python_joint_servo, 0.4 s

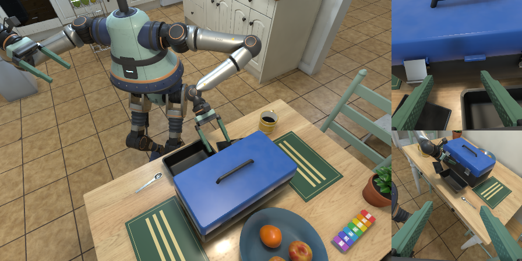R joints 76 41 -33 104 -67 89 -26, 406 -84 433, 4 81 -59, 100 2 9, 80. L joints 57 92 -88 137 14 -81 -70, 366 471 135, 54 57 -62, 72 -69 -1, 80. Torso joints 320. Camera 867 555 841, -60 -21 -77, -27 96 -6
right.servo_j([1.323, 0.714, -0.582, 1.813, -1.164, 1.545, -0.451])
right.gripper.move(0.080)
left.servo_j([0.990, 1.600, -1.544, 2.383, 0.250, -1.421, -1.216])
left.gripper.move(0.080)
torso.move(0.320)

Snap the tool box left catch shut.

right.servo_j([1.324, 0.714, -0.583, 1.816, -1.165, 1.544, -0.449])
left.servo_j([0.942, 1.672, -1.577, 2.309, 0.193, -1.270, -1.185])
